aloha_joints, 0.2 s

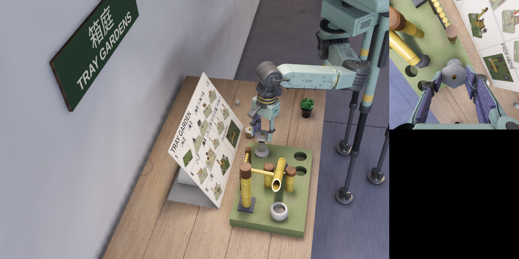R joints -64 106 74 73 82 104 -29, 767 267 995, 10 4 -99, 30 -95 0, 48. Torso joints 590. Base. Camera 1395 1166 2091, -27 -67 -69, -88 46 -10
[-1.125, 1.845, 1.297, 1.267, 1.436, 1.815, -0.500, 0.40, 0.590, 0.000, 0.000, 0.000]

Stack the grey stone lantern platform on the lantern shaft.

[-1.126, 1.844, 1.298, 1.270, 1.438, 1.811, -0.497, 0.32, 0.590, 0.000, 0.000, 0.000]
